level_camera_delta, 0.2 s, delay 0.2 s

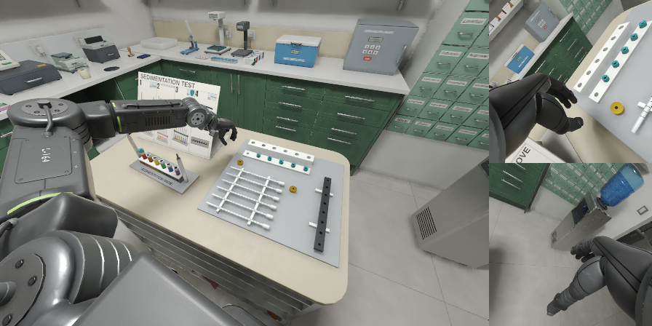R 474 281 69, 1 100 0, 85 -1 53, 81, tips 13 -10 103, 18 89 104, 3 90 105, -11 90 102, -24 88 86. L -61 428 556, 9 99 9, -70 13 -70, 23, tips 12 -21 104, 20 -57 105, 5 -58 105, -8 -34 56, -18 -33 50. Base. Head 29 45. Camera 1397, 0 70 71, 100 0 0

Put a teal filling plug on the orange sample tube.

R501501500500500500500m500500500 L607539508491488509501t500500500i500499500l500500500 B500500500 E500500
